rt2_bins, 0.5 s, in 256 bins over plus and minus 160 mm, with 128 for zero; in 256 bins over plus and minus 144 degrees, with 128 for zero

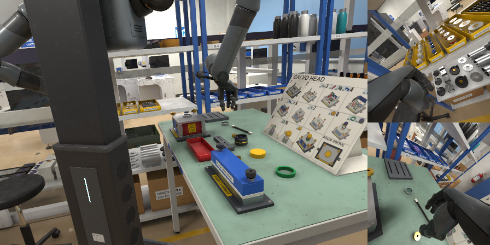R 346 -386 144, 0 0 -100, 91 -41 0, 40, tips 17 19 124, 26 75 125, 6 75 125, -13 40 67. L 300 375 88, 0 -1 -100, -71 -70 1, 12, tips 16 -32 123, 25 -61 124, 6 -61 125, -13 -40 67. Base. Camera -687 -522 377, 91 31 -28, 30 -95 -8

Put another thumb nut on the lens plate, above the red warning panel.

0 110 107 74 128 128 125 150 128 128 128 128 128 128 128 128 128 128 128 128 128 128 128 128 128 128 222 128 128 128 128 128 128 128 128 128 128 128 128 128 128 128
